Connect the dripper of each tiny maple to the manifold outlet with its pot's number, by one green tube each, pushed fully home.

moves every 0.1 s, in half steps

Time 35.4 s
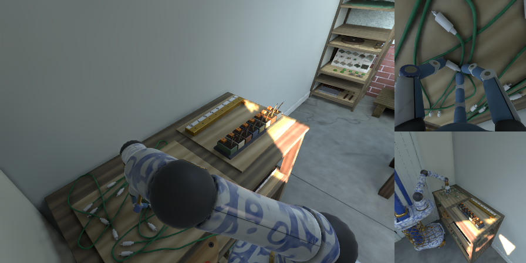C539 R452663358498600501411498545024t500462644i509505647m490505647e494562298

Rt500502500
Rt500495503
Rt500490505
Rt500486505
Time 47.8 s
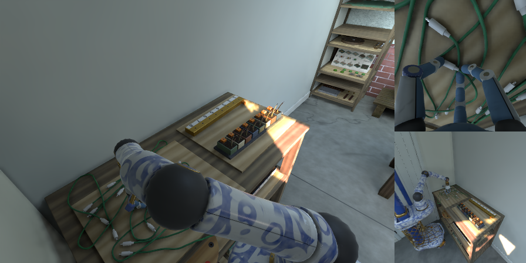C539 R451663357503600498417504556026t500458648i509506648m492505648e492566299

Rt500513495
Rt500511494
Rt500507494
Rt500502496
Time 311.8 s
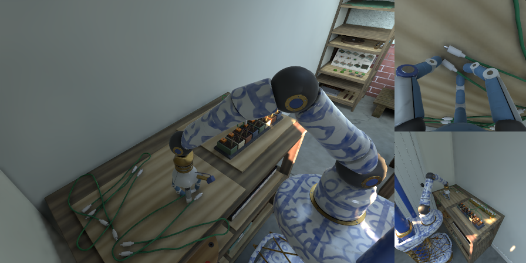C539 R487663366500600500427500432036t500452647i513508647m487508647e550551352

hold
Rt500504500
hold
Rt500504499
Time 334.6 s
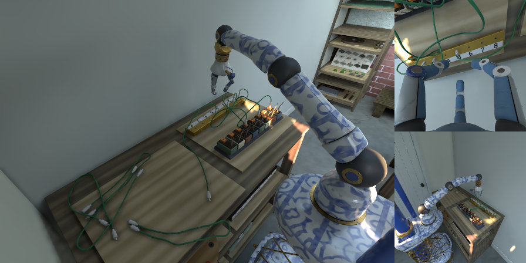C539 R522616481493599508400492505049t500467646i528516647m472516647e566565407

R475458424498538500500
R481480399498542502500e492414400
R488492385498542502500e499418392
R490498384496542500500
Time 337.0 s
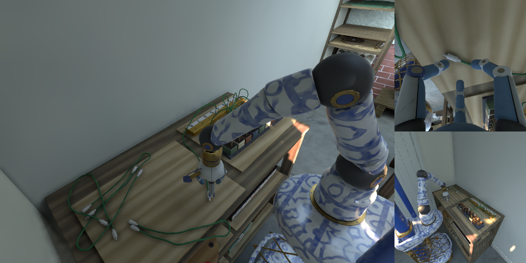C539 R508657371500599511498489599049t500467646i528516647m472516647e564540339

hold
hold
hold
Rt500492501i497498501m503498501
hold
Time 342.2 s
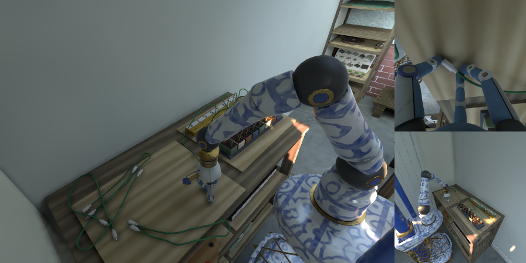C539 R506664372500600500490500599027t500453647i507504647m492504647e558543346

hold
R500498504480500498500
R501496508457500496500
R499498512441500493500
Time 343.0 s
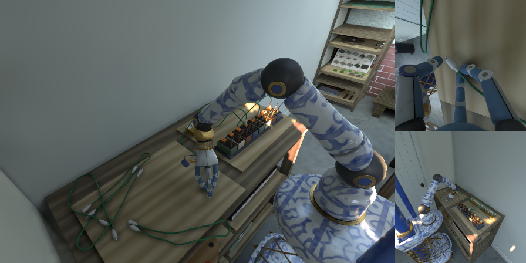C539 R506663373507581442492558581026t500454647i507504647m492504647e550555374

R499502506460502497500
R500502502476502498500
R500502502486500499500
R500500500
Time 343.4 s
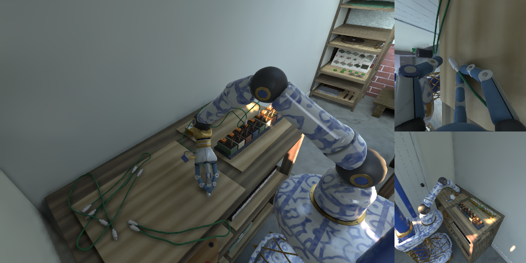C539 R506663373508568427493573568026t500454647i507504647m492504647e547564383

hold
hold
hold
hold
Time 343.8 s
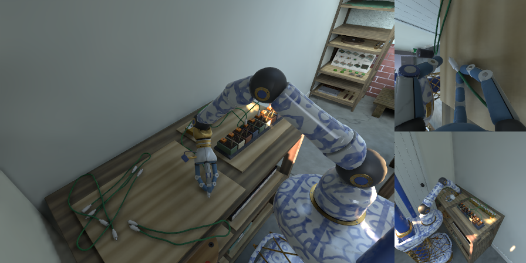C539 R506663373508567426493574567026t500454647i507504647m492504647e547564383

hold
Rt500508500
Rt500504502
Rt500505502
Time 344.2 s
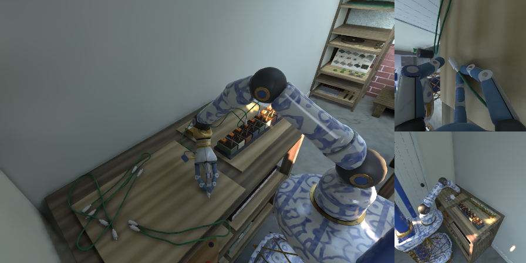C539 R506663373508567426493574567023t500458648i507504647m492504647e547564383

Rt500506501
Rt500508500
Rt500509499
Rt500509499
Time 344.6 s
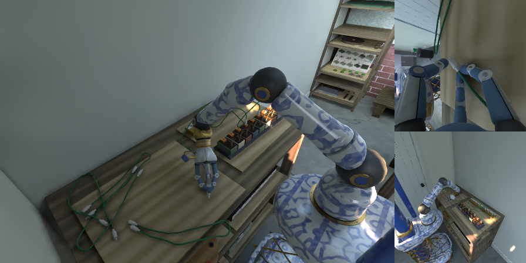C539 R506663373508567426493574567018t500466649i507504647m492504647e547564383

Rt500508499
Rt500508499
Rt500508499
Rt500507499
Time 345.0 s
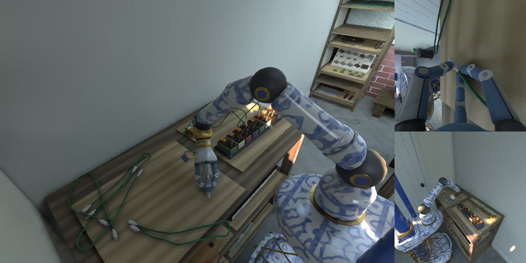C539 R506663373508567426493574567011t500477648i507504647m492504647e547564383

Rt500506499
hold
Rt500504499
Rt500501500i497498500m503498500
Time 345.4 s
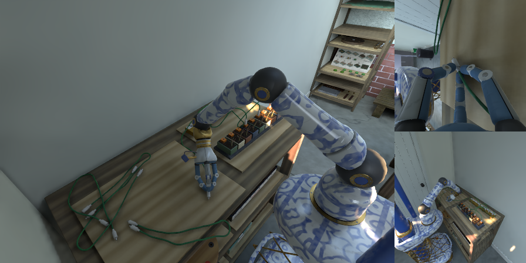C539 R506663373508567426493574567007t500482647i507504647m492504647e547564383

Ri495497500m505497500
Ri494496499m506497499
Ri498499499
Rt500506498i491496495m509496495
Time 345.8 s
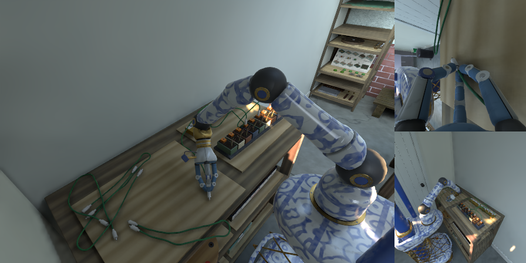C539 R506663373508567426493574567005t500482647i507503649m493502648e547564383

Rt500510496i486493491m514494491
Rt500512494i481491488m517492488
R500498500m517492489
R500496500
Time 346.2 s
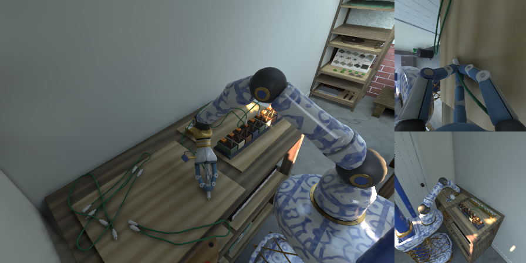C539 R506662373508567426493574567001t500485646i506502648m495501647e547564383

R500492500
R500490500
R500490500
R502490500
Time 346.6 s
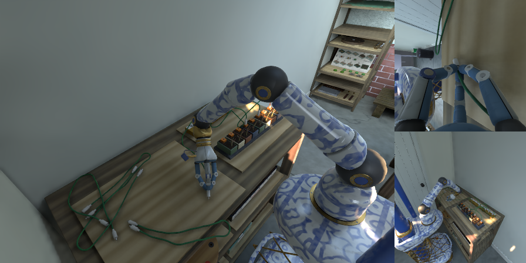C539 R506661374508567426493574567001t500485646i506502648m495501647e548563383

R502492500
hold
R500498500
hold
hold
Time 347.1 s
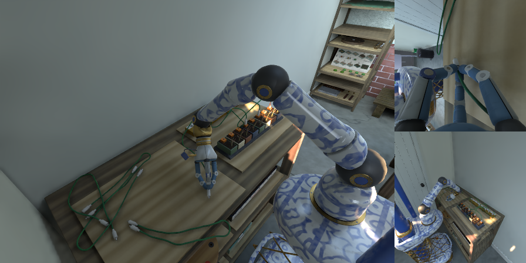C539 R506660374508567426493574567001t500485646i506502648m495501647e549562383

hold
R495480510500498504500
R490458523503494508500
R485434537505492512500
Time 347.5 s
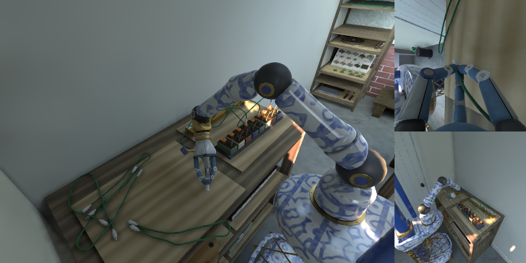C539 R505654377507568427488573568001t500485646i506502648m495501647e550560383

R478416548507488513500e518478494
R475404558509486517500e516480499
R473402562510484519500
R470406571510482519500
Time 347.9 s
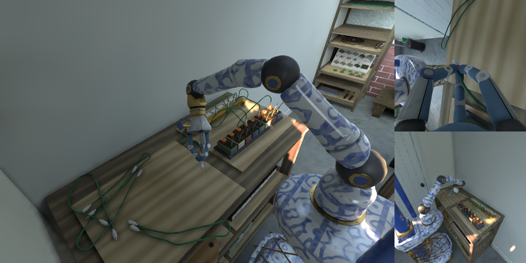C539 R499634389505574433472565570001t500485646i506502648m495501647e554556383

R466414577510478521500
R461428584512476523500
R461438590514476525500
R473450585514474525500
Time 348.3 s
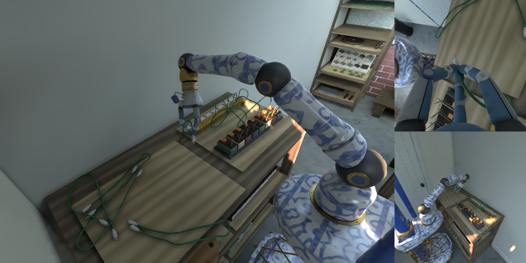C539 R492619408503581441450552569001t500485646i506502648m495501647e552563390

R486460573514472525500
R503462558514470525500
R518464549516468525500
R526464548518466525500
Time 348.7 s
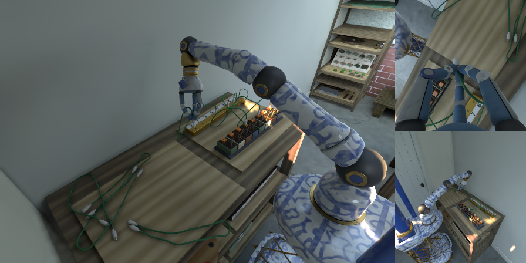C539 R493611420500587451428533560001t500485646i506502648m495501647e553569396

R531466556522462526500
R532474568524458526500
R536482575524456524500
R539490579524458522500
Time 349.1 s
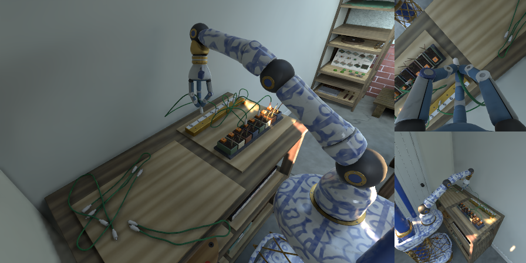C539 R500607435495594466408509538001t500485646i506502648m495501647e558564398

R542494575522460518500
R563496553521462516500
R583498531521464514500
R605498513523462514500
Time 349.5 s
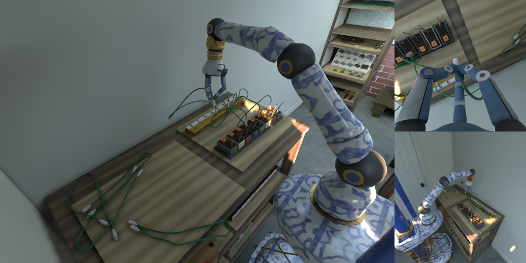C539 R512607445492597477401495516001t500485646i506502648m495501647e568553396

R611502507523462512500
R611518505523462510500
R603536505523464508500e562448447
R581568507518470504500
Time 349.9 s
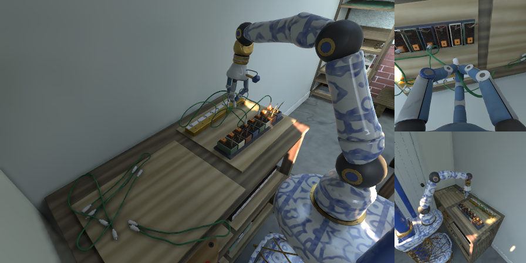C539 R537612448487599493402486484001t500485646i506502648m495501647e584537383

R553594510514476503500
R529606512510484501500
R513598509506492499500
R504572506
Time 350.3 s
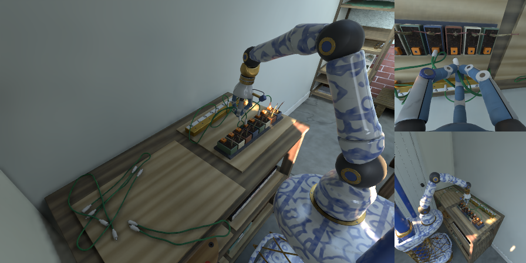C539 R543631450486599497405486473001t500485646i506502648m495501647e586537385

R502542504502498500500
R502520502
R500510500
hold
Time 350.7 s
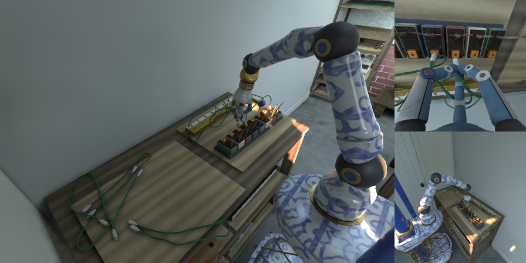C539 R543637450486599498405486472001t500485646i506502648m495501647e585538387

hold
hold
R500514496502500500500
R499526492504500502500
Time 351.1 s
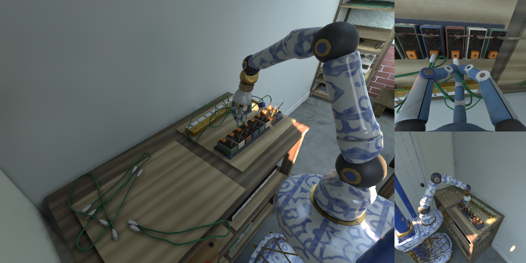C539 R543639450486599499405487472001t500485646i506502648m495501647e585538387

R499524492
R498514498502500500500
R498510502
R498508502
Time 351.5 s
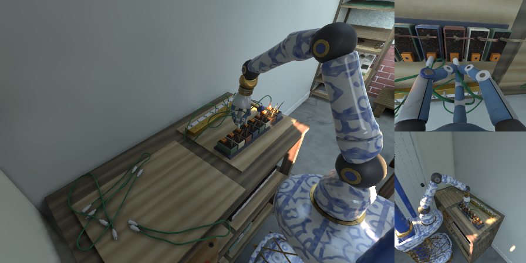C539 R542642449486599500405487472001t500485646i506502648m495501647e584539387

R498508502i483492489
R498510502
R502512502499500494500
R508514499499500486500t500510496
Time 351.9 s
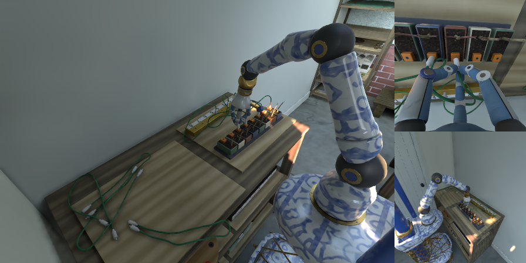C539 R542643450489599500405489472000t500486645i505502647m496502647e583539387

R512514499498500482500
R512514499500500482500
R510514497499500488500
R508514497499500492500
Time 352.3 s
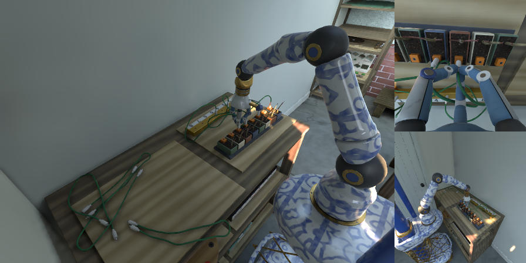C539 R544643450498600501404499472000t500487645i505503647m496503647e580541387

hold
hold
hold
hold
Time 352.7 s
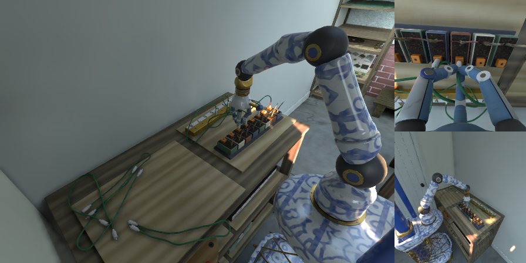C539 R544643450500600501404500472000t500487645i504503647m496503647e579541387

hold
R502518498
R502524498
R502526498
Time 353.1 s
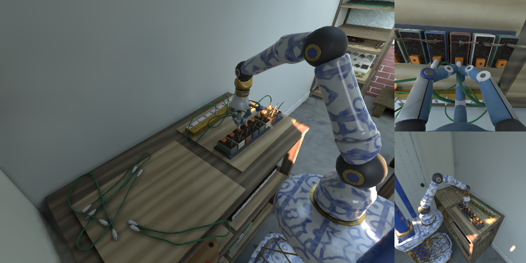C539 R544644449500600501404500472000t500487645i504503647m496503647e579541387

R504528498
R502530500
R504526500
hold
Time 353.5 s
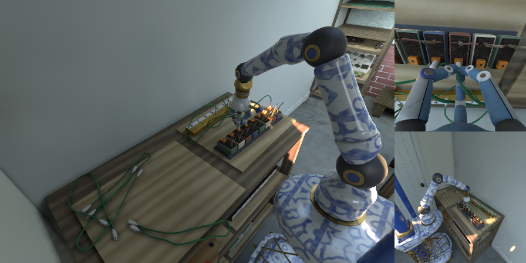C539 R544645449499600502404500472000t500487645i504503647m496503647e579541387

Rt500508496m515491490
R502526500t500507497i487492492m513492492
Rt500503499i491494496m509494495
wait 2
R504510500
R504498500
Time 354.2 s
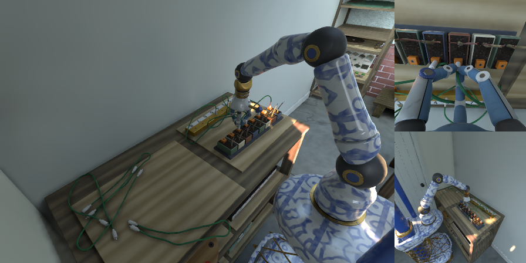C539 R544645449500600501404500472001t500485646i504502647m495503647e579541387

R504494502
R504494502t500506498i490494494m511494494
R502494500t500507497i489493493m512493493
Rt500508497i488493492m513492492
Rt500509496i486492491m514492491
Rt500510495i485491490m515491490
Rt500510495
R502500502t500504497i494496494m507496494
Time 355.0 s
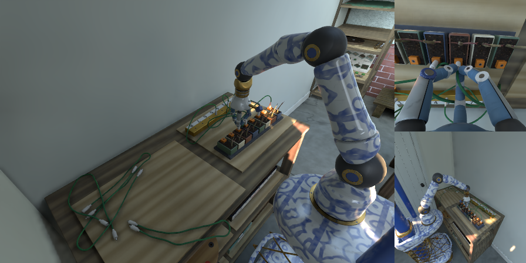C539 R544644449500600500404500472000t500485646i504502648m495503648e579541387

R502502502t500491499i511506498m490506498
R502500500t500483500i523513499m478513499
Rt500483501i525514500m476513500
R500496500t500490501i517510501
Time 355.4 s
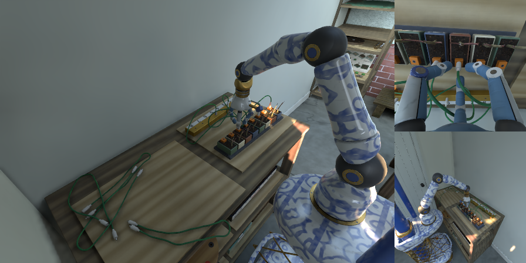C539 R544644449500600501404500472036t500471646i521512646m479512646e579541387

R500488500m493504500
R500470500i502501500
R500450498
R500422498
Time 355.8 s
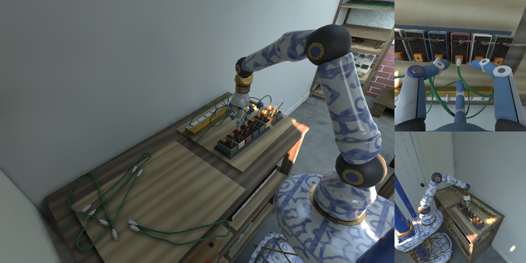C539 R544640449500600501404500472049t500467647i528516646m472516646e581539385

R498396496500498500500
R486390481498490500500
R471396464498478498500
R453424442498464498500
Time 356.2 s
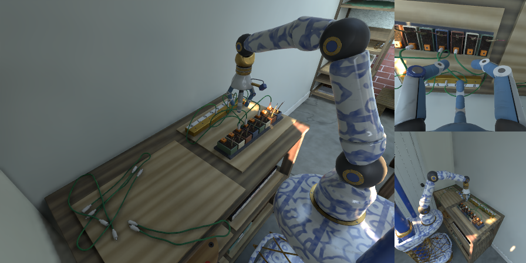C539 R541616445500600500407500464049t500467647i528516646m472516646e585535379

R439456425498454498500
R433480415498448498500
R431494416498448498500
R432500413498448500500
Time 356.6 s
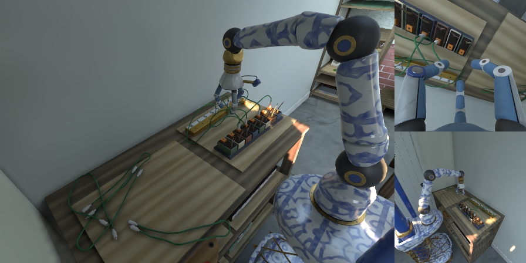C539 R528610429501600500425501434049t500467647i528516646m472516646e585533373

R432502413498448500500
R430500414498448500500
R431500416498448498500
R431502416498448498500
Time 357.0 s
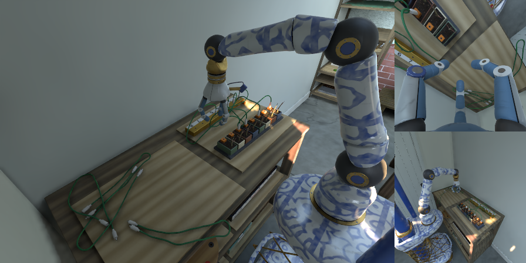C539 R515610412502600500451501413049t500467647i528516646m472516646e581533369

R433506415498448500500e467510485
R433514415498448500500
R433522415498448500500
R433532419496450500500
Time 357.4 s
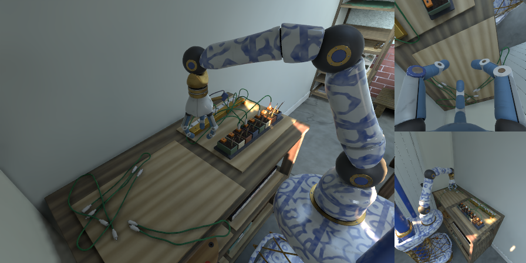C539 R499613392503600500492500400049t500467647i528516646m472516646e573536367

R435540419496450500500
R437550421498452500500
R439556423498454500500
R439558425498454500500
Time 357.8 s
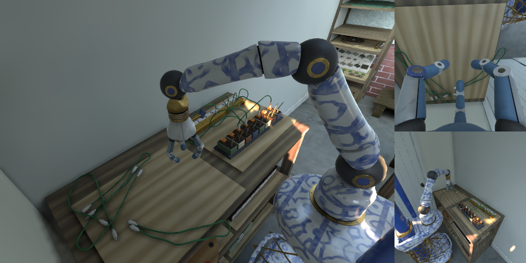C539 R485623375504600499528498404049t500467647i528516646m472516646e562543366

R439560425496454500500
R439562425496454502500
R439562425496454502500
R439560425498454502500
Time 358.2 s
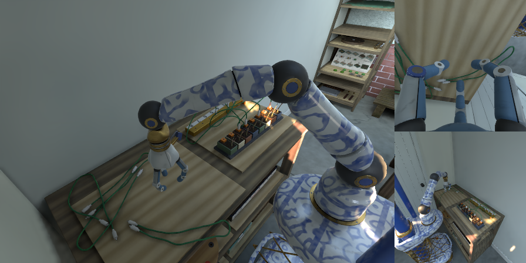C539 R472636359505600498558496419049t500467647i528516646m472516646e548554363

R437560425498454502500
R437560423496454500500
R439560425496454500500
R444556430498458502500
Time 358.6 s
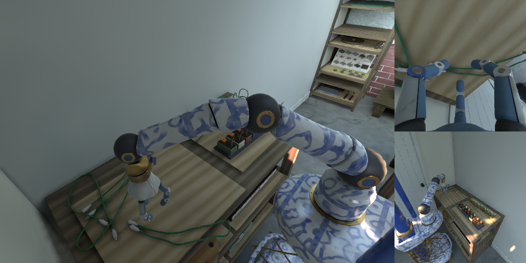C539 R459649343506600498582494444049t500467647i528516646m472516646e535572356

R453550440498464502500
R464536455498474502500
R476524472498482502500
R487510487
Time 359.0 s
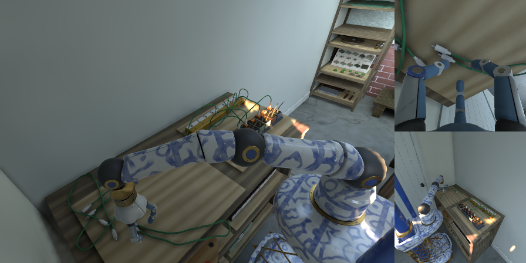C539 R452657333506600498592494461049t500467647i528516646m472516646e528589347

hold
hold
hold
hold
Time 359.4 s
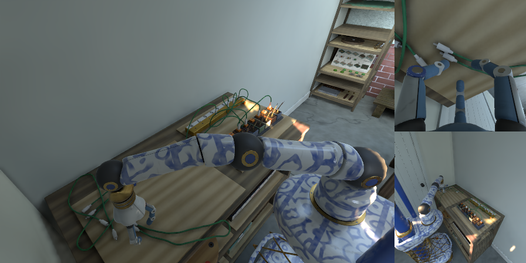C539 R451658333506600498593494463049t500467647i528516646m472516646e528590347

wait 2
R500498500
hold
R500498500
hold
Rt500492500i497498501m503498501
hold
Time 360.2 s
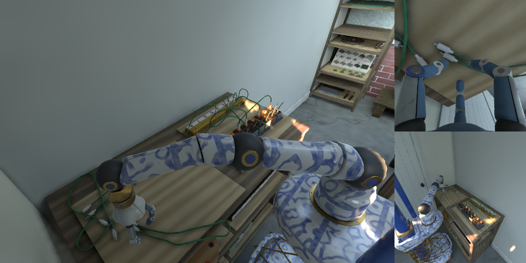C539 R451657333506600498593494463050t500463647i527516647m473516647e528590347

Rt500492500
Rt500492500i497498501m503498501
Ri497498501m503498501
Ri497498501m503498501
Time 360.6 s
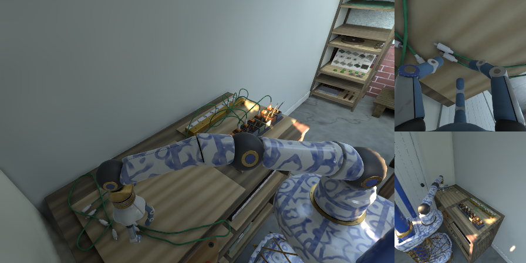C539 R451658333506600498593494463050t500454647i524513648m476513648e528590347

Rt500498500i496498501m503498501
Ri496498500m504498500
Ri495497499m505497499
Ri494497499m505497499
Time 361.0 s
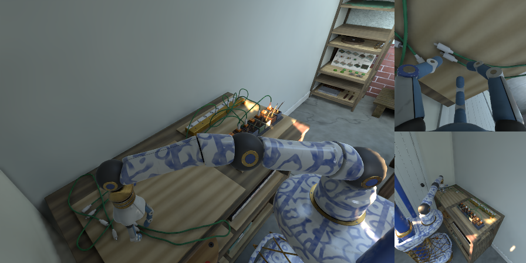C539 R451657333506600498593494463044t500453647i519511648m481511648e528590347

Ri495497499m505497499
Ri495497499m505497499
hold
hold
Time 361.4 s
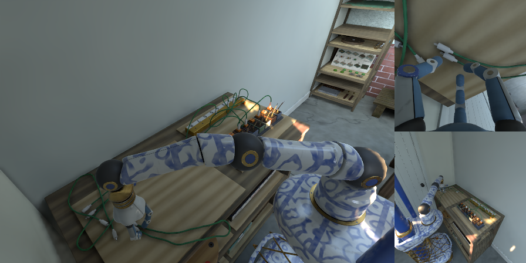C539 R451657333506600498593494463035t500453647i513508647m486508647e528590347

hold
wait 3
R500508502506502501500
R500516504510504501500
R500516502510506503500
